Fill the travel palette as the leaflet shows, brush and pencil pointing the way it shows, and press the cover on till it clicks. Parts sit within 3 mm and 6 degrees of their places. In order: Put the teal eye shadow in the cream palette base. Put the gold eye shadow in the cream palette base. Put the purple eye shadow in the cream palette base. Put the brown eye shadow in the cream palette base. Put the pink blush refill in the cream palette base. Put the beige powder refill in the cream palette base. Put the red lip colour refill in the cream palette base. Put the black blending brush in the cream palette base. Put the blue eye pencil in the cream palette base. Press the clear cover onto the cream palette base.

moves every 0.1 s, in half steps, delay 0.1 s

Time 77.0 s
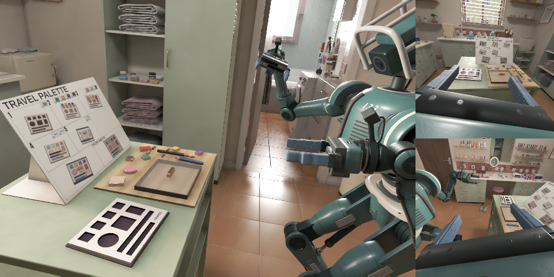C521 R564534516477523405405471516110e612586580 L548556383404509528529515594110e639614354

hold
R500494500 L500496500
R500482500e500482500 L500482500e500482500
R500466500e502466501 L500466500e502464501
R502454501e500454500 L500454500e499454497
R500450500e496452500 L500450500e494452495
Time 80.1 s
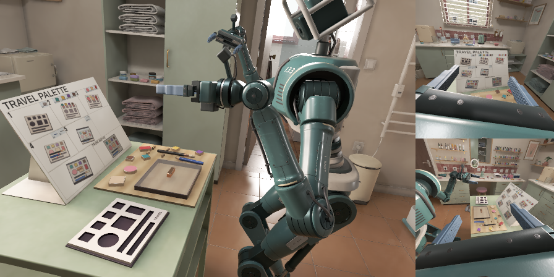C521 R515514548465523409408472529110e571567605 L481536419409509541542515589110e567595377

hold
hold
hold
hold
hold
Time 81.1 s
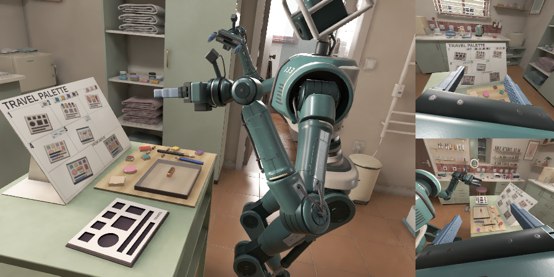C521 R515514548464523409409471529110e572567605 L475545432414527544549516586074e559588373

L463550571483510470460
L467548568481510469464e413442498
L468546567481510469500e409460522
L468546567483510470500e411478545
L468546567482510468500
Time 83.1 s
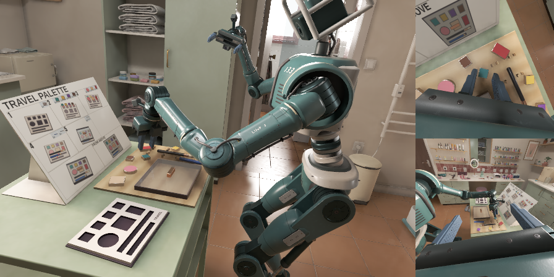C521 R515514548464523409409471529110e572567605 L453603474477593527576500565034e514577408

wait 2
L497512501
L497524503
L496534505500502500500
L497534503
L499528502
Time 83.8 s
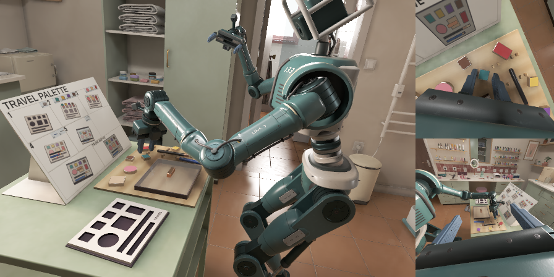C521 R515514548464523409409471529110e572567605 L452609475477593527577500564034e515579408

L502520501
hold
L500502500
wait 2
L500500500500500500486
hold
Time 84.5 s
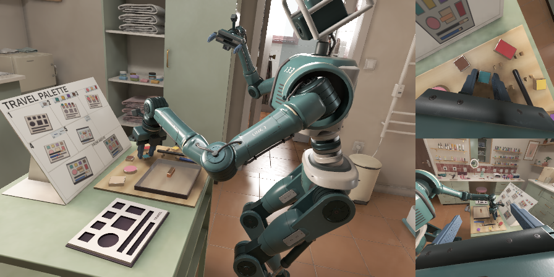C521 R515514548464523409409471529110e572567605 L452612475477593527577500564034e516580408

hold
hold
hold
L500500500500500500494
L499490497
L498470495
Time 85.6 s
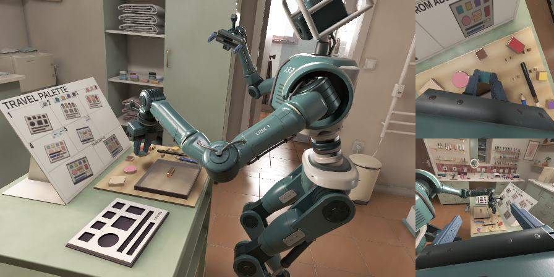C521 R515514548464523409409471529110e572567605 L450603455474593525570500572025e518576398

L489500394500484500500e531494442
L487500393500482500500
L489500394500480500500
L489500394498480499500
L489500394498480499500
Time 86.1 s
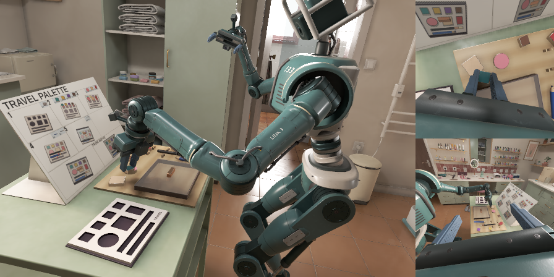C521 R515514548464523409409471529110e572567605 L446603426471593520556500583025e526573383

L487500393500480500500
L487500393500480500500
L489500394500482500500
L489500394499482502500
L489500394499482502500e515490481
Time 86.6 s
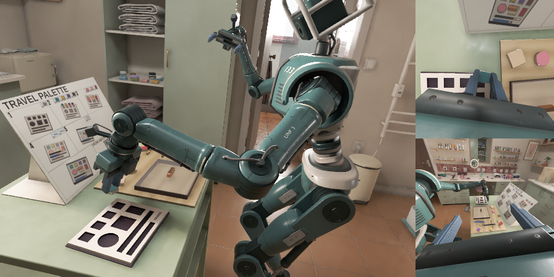C521 R515514548464523409409471529110e572567605 L444603399467593515542499591025e533568373

L489502394500482500500
L490504401498484499500
L490504410498488499500
L492512430500490500500
L495522458499494502500
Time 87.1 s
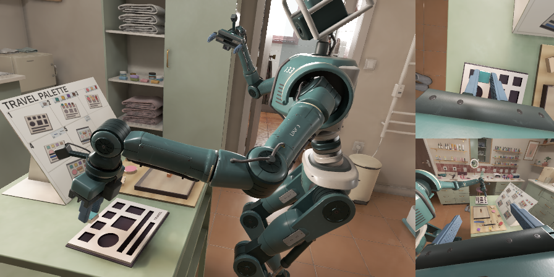C521 R515514548464523409409471529110e572567605 L441604373466593511529499596025e534565370

L498522479497496501500
L499516493
L500510500
hold
hold
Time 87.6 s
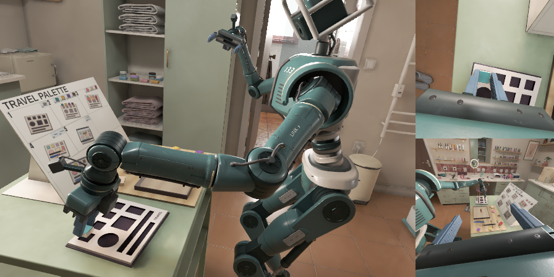C521 R515514548464523409409471529110e572567605 L441608371466593510527500596025e534566370

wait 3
L500502500
L500506500
L502508501
L502510501
L500508500502502501500
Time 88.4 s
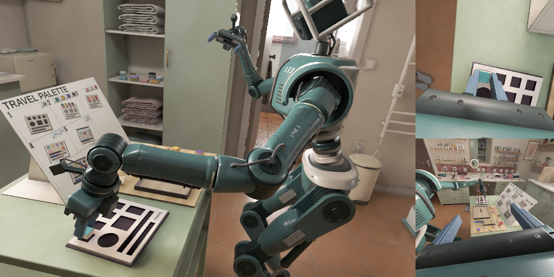C521 R515514548464523409409471529110e572567605 L441610371466593510527500596025e535566370

L500510500
L500510500500500500500
L500510500
L500506500
hold
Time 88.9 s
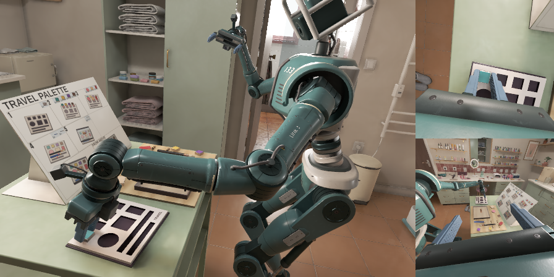C521 R515514548464523409409471529110e572567605 L441612371465593510528500596025e535567371

hold
L500500500500500500510
L500500500500500500506
hold
hold
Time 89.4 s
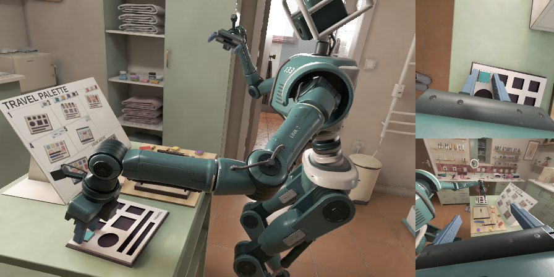C521 R515514548464523409409471529110e572567605 L441612371465593510528500596031e535567371

L500490500
L501472503
L505458518500502500500
L512454545
L519466570500504500500
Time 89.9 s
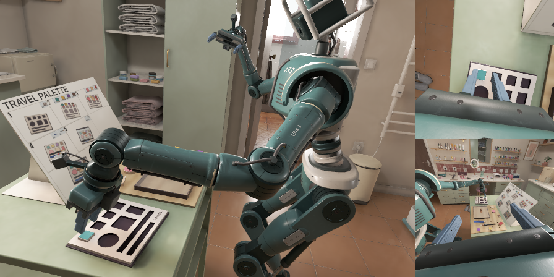C521 R515514548464523409409471529110e572567605 L442604376465593511529500596031e536565369

L524482588500506500500
L528496598501506498500
L528500598501506498500e499520511
L528500598501506498500
L527500600500506500500
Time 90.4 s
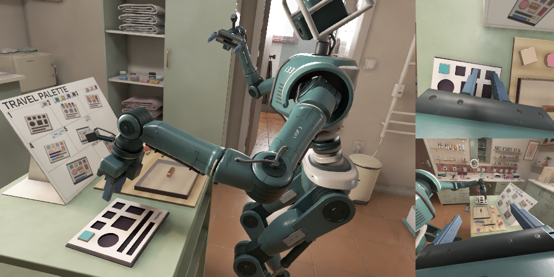C521 R515514548464523409409471529110e572567605 L450602405467593512534500594031e537568370

L528500598500508500500
L528500598501508498500
L526500598501508498500
L526500602500508500500
L527500600500508500500
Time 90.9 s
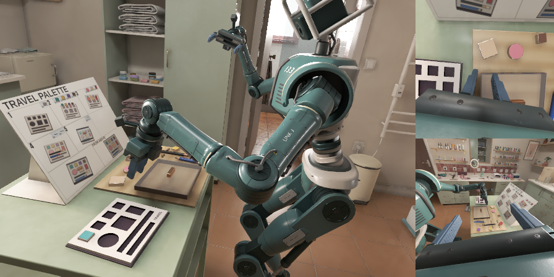C521 R515514548464523409409471529110e572567605 L457602430468594514541500591031e531574378

L528500598501506498500
L527500600501506498500e470528557
L528500598500508500500
L528500598500508500500
L527500600500508500500
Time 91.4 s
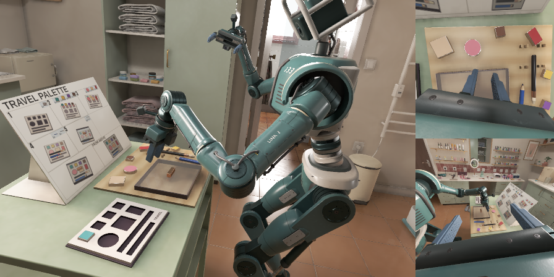C521 R515514548464523409409471529110e572567605 L465602460469594516547500588031e523580393

L527500600500506500500
L529500601500506500500
L528498598501506498500e470494566
L527500596501506498500e471490564
L525504590500506500500e475488559
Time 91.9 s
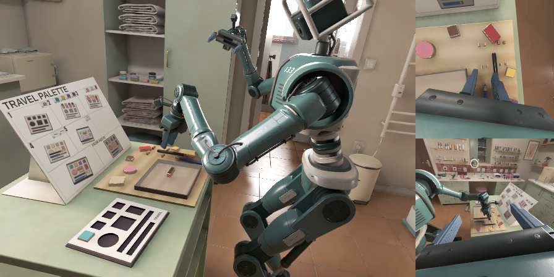C521 R515514548464523409409471529110e572567605 L472602484471594518552500586031e515581411

L523506581e479484552
L516510558500502500500e487490538
L510518531500502500500
L506516516
L502508505
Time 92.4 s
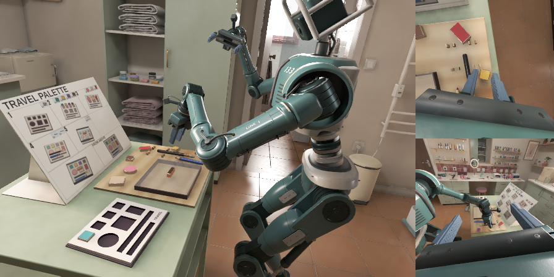C521 R515514548464523409409471529110e572567605 L476606498471594518554500584031e513579421

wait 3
L500500500
hold
hold
L500514500
L500526500503502499500
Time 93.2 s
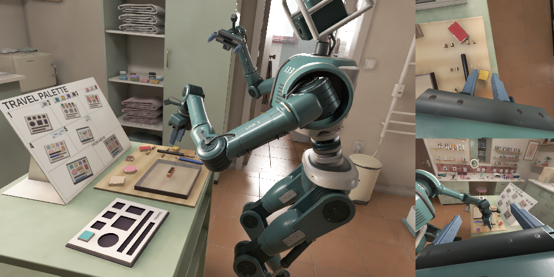C521 R515514548464523409409471529110e572567605 L476607498471594518554500584031e513580420

L498528499
L500522500
hold
L500502500
hold
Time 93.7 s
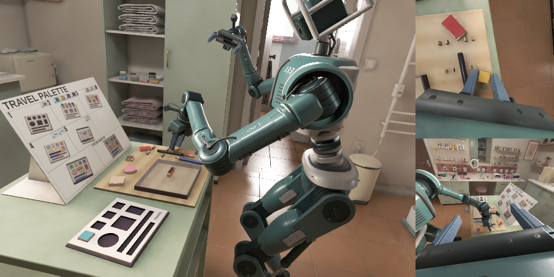C521 R515514548464523409409471529110e572567605 L476611498472594520554499584031e514582419

hold
L500500500499500502489
hold
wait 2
L500490500
L499470497501500498494
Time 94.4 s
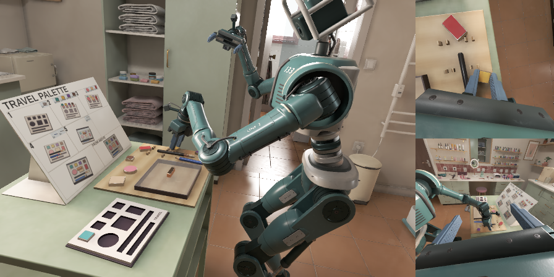C521 R515514548464523409409471529110e572567605 L476611498471594519554500584025e514581419

L495456482500498500500
L487452457500496500500
L480464429500496500500
L475480410498496499500
L474494402498494499500
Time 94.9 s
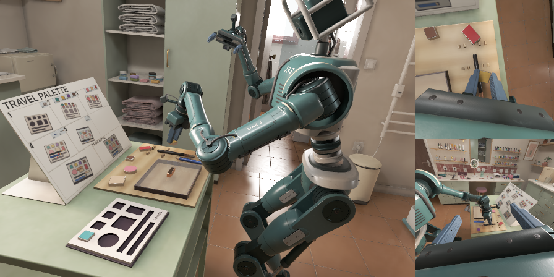C521 R515514548464523409409471529110e572567605 L473601487470594519552500585025e514577409

L471498399500492500500
L471502399500492500500
L471502399500492500500
L471500399498492499500e533488438
L473500400498492499500
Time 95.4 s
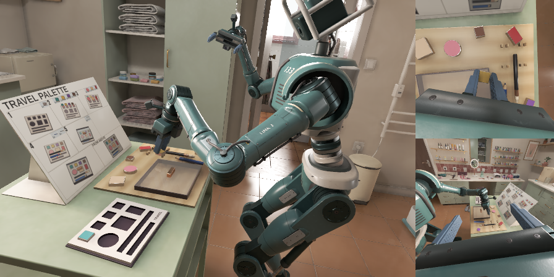C521 R515514548464523409409472529110e572567605 L464600456469594516545500589025e521573388

L473502400500492500500
L473500400500492500500
L471500399500492500500
L471500399500492500500
L471500399497492501500
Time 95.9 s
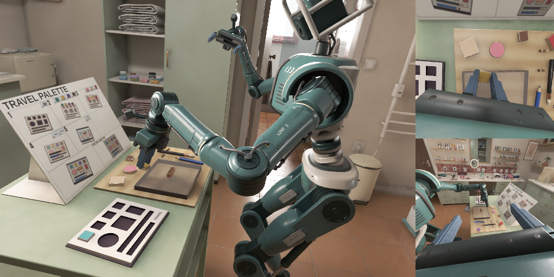C521 R515514548464523409409471529110e572567605 L457600430469594514539500592025e531567374

L473500400497492501500
L473500400500492500500
L471500399500492500500
L470500401500492500500
L471502399499492502500
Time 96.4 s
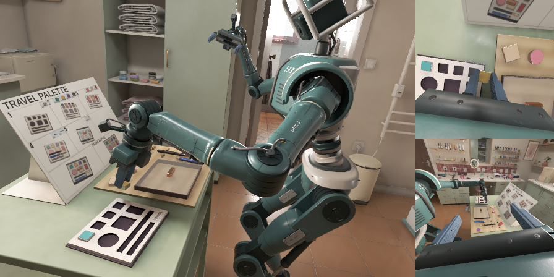C521 R515514548464523409409471529110e572567605 L450600402468594511532500595025e536561367

L474508407499494502500
L478518418500496500500
L484528442498496499500
L493532473
L499530493
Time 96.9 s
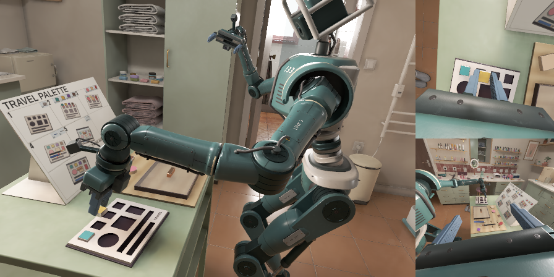C521 R515514548464523409409471529110e572567605 L444606381467594509528500596025e536561367

L501518498
L500510500
hold
hold
hold
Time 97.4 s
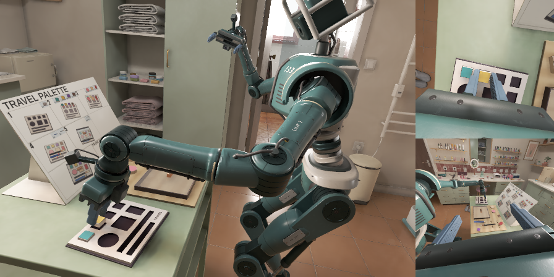C521 R515514548464523409409471529110e572567605 L444609381467594509528501596025e536562367

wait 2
L500502500
L500506500
L500510500
L500510500
L500510500
L500510500
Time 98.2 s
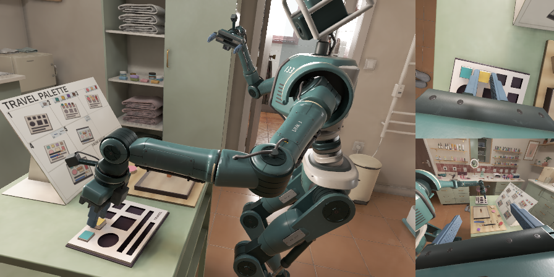C521 R515514548464523409409471529110e572567605 L444611381467594509528501596025e536563367

L502508501
hold
hold
L500502500
hold
L500502500500500500510
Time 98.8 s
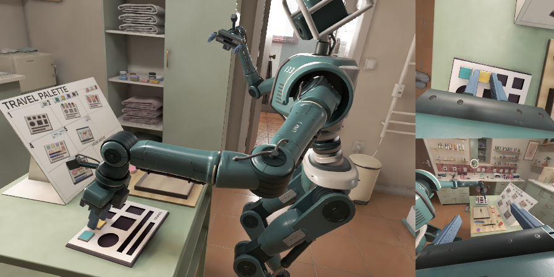C521 R515514548464523409409471529110e572567605 L444612381467594509528501596025e537563367

L500502500500500500509
hold
hold
L500488500
L501468503
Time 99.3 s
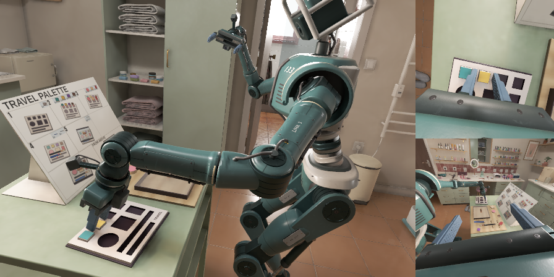C521 R515514548464523409409471529110e572567605 L444611381467594509528501596034e537563367

L510456518500502500500
L521454545500504500500
L534464570500506500500
L542482583501506498500
L546494591501506498500
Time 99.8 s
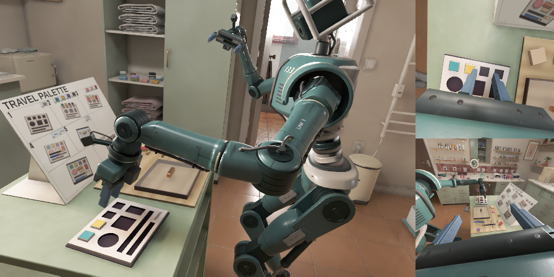C521 R515514548464523409409471529110e572567605 L452601397467594510532501595034e539559365

L548500597501508498500
L548500597501508498500
L548500597501508498500
L547502594501508498500
L546500596500510500500
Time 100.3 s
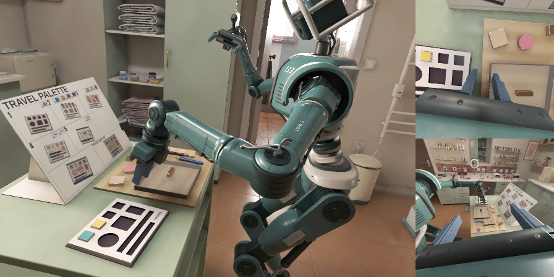C521 R515514548464523409409471529110e572567605 L464601421469594512538500593034e538563367

L548500597500510500500
L547500594501508498500
L548500597501508498500e468538547
L547500594501510498500
L547500594501510498500
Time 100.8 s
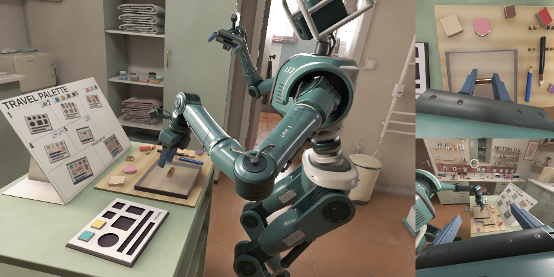C521 R515514548464523409409471529110e572567605 L479601450471594515547500588034e530572378

L547500594500508500500
L546500596500508500500
L546500596501508498500
L548500597501508498500e463514576
L548500597500508500500e460498574
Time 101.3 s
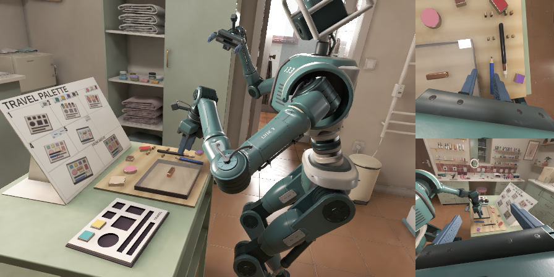C521 R515514548464523409409471529110e572567605 L492602477473595517553500585034e520579397

L543502585500506500500e461486566
L540506577501506498500e468486560
L529512557e478486543
L516518533e488490521
L507516514500502500500
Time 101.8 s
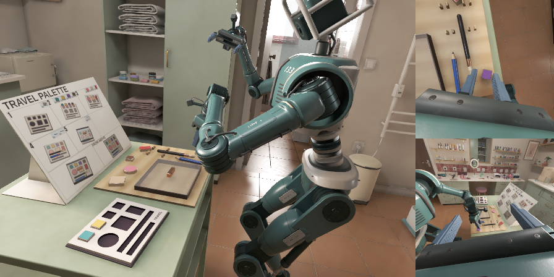C521 R515514548464523409409471529110e572567605 L499604493473595518556500583034e512575411

hold
L502502501
hold
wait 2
L500516500
L500530500500498500500
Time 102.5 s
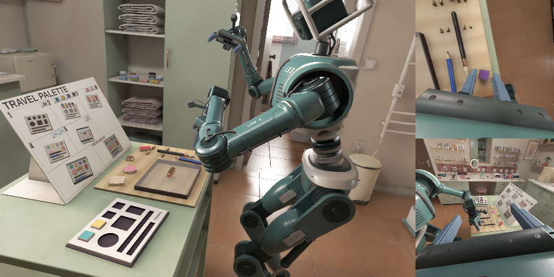C521 R515514548464523409409471529110e572567605 L500605493474595518557500582034e512576411

L500532500
L500524500
L500514500
hold
hold
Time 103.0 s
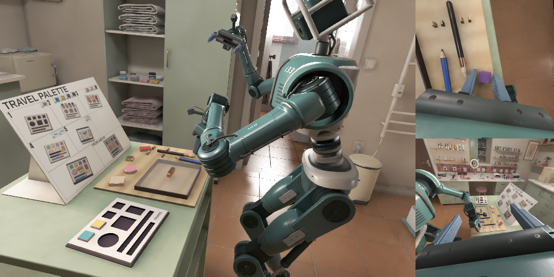C521 R515514548464523409409471529110e572567605 L500612493474595518556500583034e514578411

L502500501
hold
L500500500
L500500500500500500486
hold
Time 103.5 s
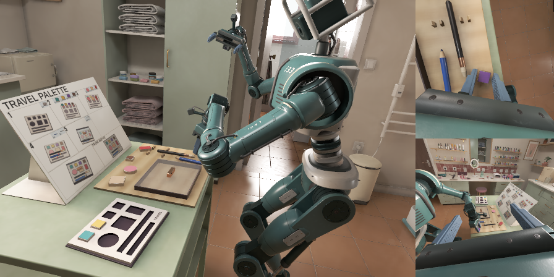C521 R515514548464523409409471529110e572567605 L500612493474595518556500583029e514578411

hold
hold
L500496500
L498480499500500500494
L495462496
L488452477500498500500
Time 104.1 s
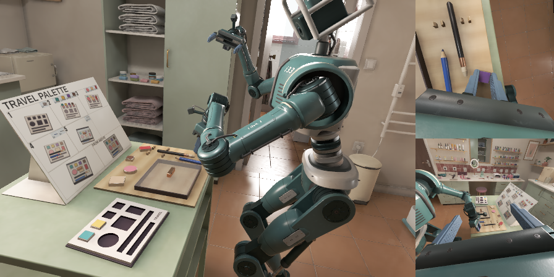C521 R515514548464523409409471529110e572567605 L500608493473595518556500583025e513576411

L477452454500496500500
L464466433500494500500
L456484418500494500500
L453494410500492500500
L453498410500492500500
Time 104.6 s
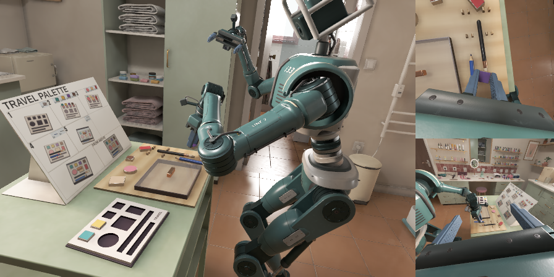C521 R515514548464523409409471529110e572567605 L491600477472595517552500585025e516570394

L453502410500492500500
L453502410498492499500
L454500409498492499500
L453500410500492500500
L455500411499490502500
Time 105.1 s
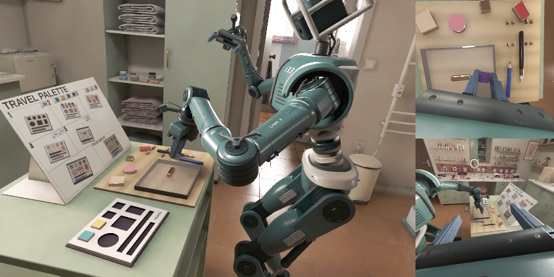C521 R515514548464523409409471529110e572567605 L478600452472595515545500589025e526563376

L455500411499490502500
L453500410500492500500
L453500410500492500500
L453500410500492500500
L454502413500492500500
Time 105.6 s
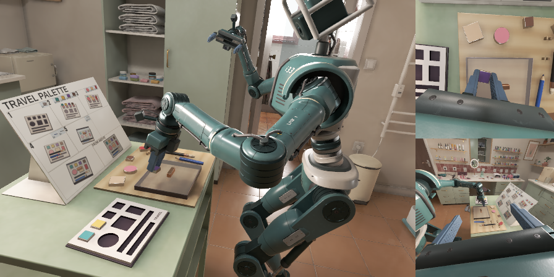C521 R515514548464523409409471529110e572567605 L465600427470595512538500593025e535557367

L453500410499492502500
L455500411499492502500
L454502409500492500500
L454504413500492500500
L460516425499494502500
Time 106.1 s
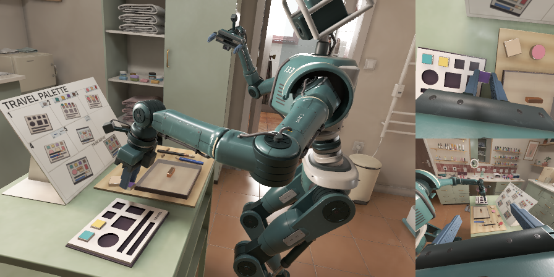C521 R515514548464523409409471529110e572567605 L452600402470595510531499595025e537554364

L469528442499496502500
L483534466497496501500
L494532489
L499524497
L500514500
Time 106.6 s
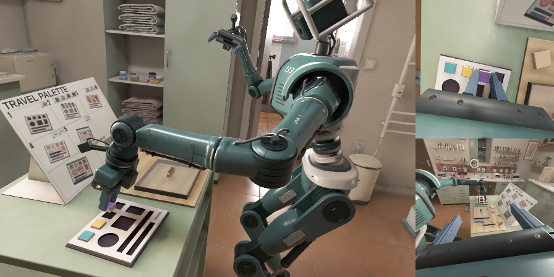C521 R515514548464523409409471529110e572567605 L447608391469595508528501596025e536556365

hold
hold
hold
L500500500501500498500
hold
